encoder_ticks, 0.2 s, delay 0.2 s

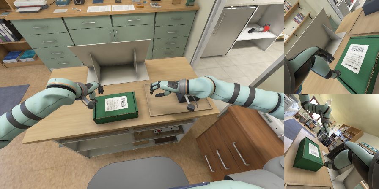R joints 36 70 -50 122 -90 19 146, 412 -116 1023, 23 48 -85, 37 76 53, 14, tips 13 26 104, 18 52 105, 4 53 105. L joints 38 50 -39 126 62 -90 71, 445 141 1003, 8 -4 -100, -93 37 -9, 36, tips 13 -15 104, 18 -64 105, 4 -64 105. Torso joints 329. Base. Head -8 50. Camera 93 -11 1451, 60 -9 -80, -14 -99 1
2455,2839,1479,3433,1026,2262,3714,14,13,26,104,18,52,105,4,53,105,2476,2617,1602,3476,2757,1022,2853,36,13,-15,104,18,-64,105,4,-64,105,329,0,0,2048,1958,2616

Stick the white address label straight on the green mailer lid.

2456,2838,1480,3432,1027,2263,3714,14,13,25,105,18,52,105,4,53,105,2329,2856,1770,3457,2959,1361,2402,36,13,-15,104,18,-63,105,4,-64,106,328,0,0,2048,1959,2615
